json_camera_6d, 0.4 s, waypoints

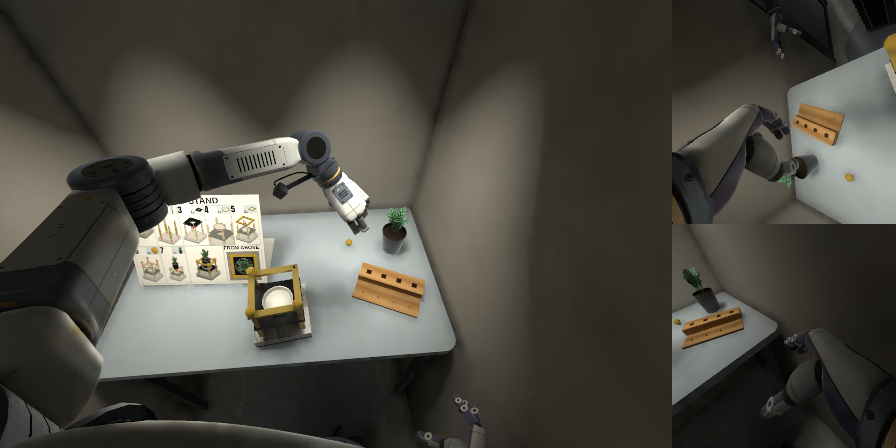R 237 437 624, -40 3 92, 83 -42 37, 96, tips 15 -12 123, 21 106 124, 4 106 125, -13 107 122, -28 104 102. L 36 -11 703, 19 31 93, -62 -70 36, 41, tips 15 -19 125, 23 -75 125, 6 -75 125, -10 -40 66, -22 -39 60. Base. Camera 1649, 0 -66 -75
{"right": {"position": [0.237, 0.437, 0.624], "rotation": [-0.391, -0.909, -0.143, 0.831, -0.415, 0.371], "gripper": 0.096, "thumb": [0.015, -0.012, 0.123], "index": [0.021, 0.106, 0.124], "middle": [0.004, 0.106, 0.125], "ring": [-0.013, 0.107, 0.122], "little": [-0.028, 0.104, 0.102]}, "left": {"position": [0.036, -0.011, 0.703], "rotation": [-0.761, 0.646, -0.059, -0.619, -0.696, 0.364], "gripper": 0.041, "thumb": [0.015, -0.019, 0.125], "index": [0.023, -0.075, 0.125], "middle": [0.006, -0.075, 0.125], "ring": [-0.010, -0.040, 0.066], "little": [-0.022, -0.039, 0.060]}, "base": [0.000, 0.000, 0.000]}

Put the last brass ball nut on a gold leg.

{"right": {"position": [0.237, 0.437, 0.624], "rotation": [-0.390, -0.909, -0.143, 0.831, -0.415, 0.371], "gripper": 0.096, "thumb": [0.015, -0.012, 0.123], "index": [0.021, 0.106, 0.124], "middle": [0.004, 0.106, 0.125], "ring": [-0.013, 0.107, 0.122], "little": [-0.028, 0.104, 0.102]}, "left": {"position": [0.039, -0.044, 0.734], "rotation": [-0.416, 0.877, -0.239, -0.893, -0.343, 0.292], "gripper": 0.041, "thumb": [0.015, -0.019, 0.125], "index": [0.023, -0.075, 0.125], "middle": [0.006, -0.075, 0.125], "ring": [-0.010, -0.040, 0.066], "little": [-0.021, -0.039, 0.060]}, "base": [0.000, 0.000, 0.000]}
